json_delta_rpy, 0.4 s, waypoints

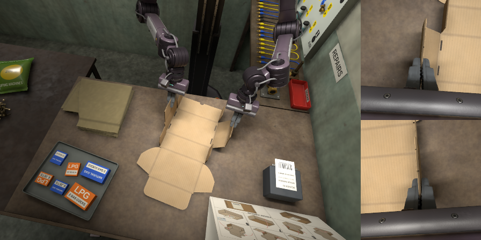R 504 -95 139, 35 -6 -94, -17 -98 -1, 3. L 548 174 137, 36 -7 -93, -17 -99 1, 2. Base. Camera 969 7 857, -48 -6 -87, -18 98 3

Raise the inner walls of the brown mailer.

{"right": {"position": {"x": -5.0, "y": -20.0, "z": -7.6}, "rotation": {"roll": 6.5, "pitch": -1.5, "yaw": 0.1}, "grip": 0.04}, "left": {"position": {"x": 3.7, "y": 20.3, "z": -6.9}, "rotation": {"roll": -6.5, "pitch": 1.5, "yaw": 0.2}, "grip": 0.04}, "base": {"forward": -0.1, "left": 0.0, "turn_left": 0.0}}
